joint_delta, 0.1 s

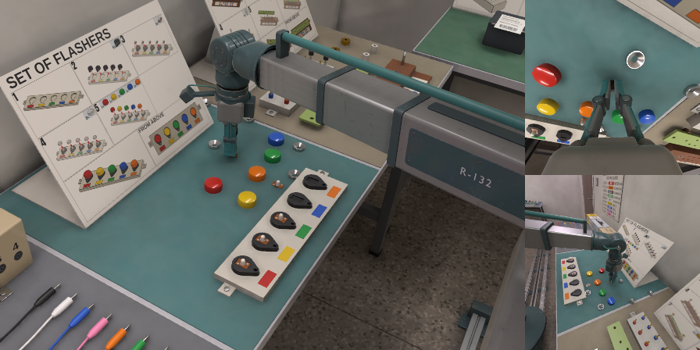R joints 16 84 130 126 0 -84 -42, 732 -202 27, 0 0 -100, 42 -91 0, 6. Torso joints 623. Camera 213 649 771, 35 -69 -63, -86 -50 6

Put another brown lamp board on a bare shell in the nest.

R504523492492500477514494
